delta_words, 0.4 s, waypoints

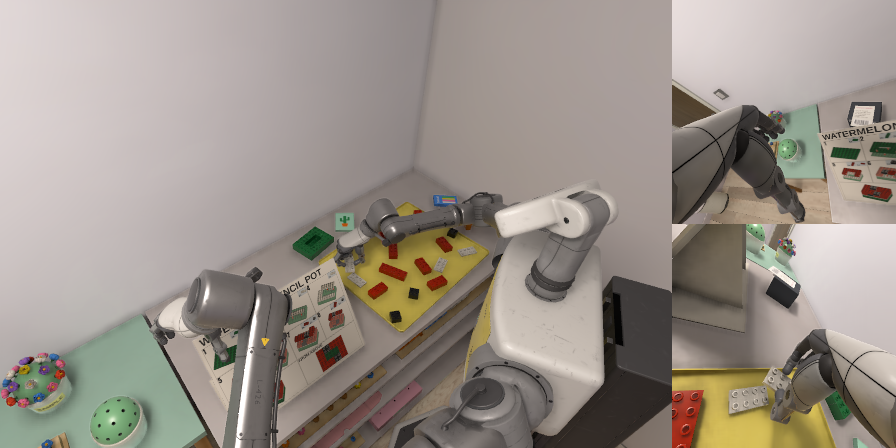R 36 1050 929, 0 100 -1, -99 0 -13, 14, tips 16 30 122, 18 71 124, 7 49 68, -11 46 60. L -262 675 412, 0 100 0, 91 0 -41, 104, tips 9 10 133, 25 -112 135, 6 -113 135, -11 -113 131. Base. Camera 1913, -1 68 73, 100 1 0

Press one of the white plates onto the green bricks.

R left 60 up 1 away 44 tipaway 1 cw 25 close 14t501510497i501490496m500499501r500499501 L right 0 tipaway 0 B500500500
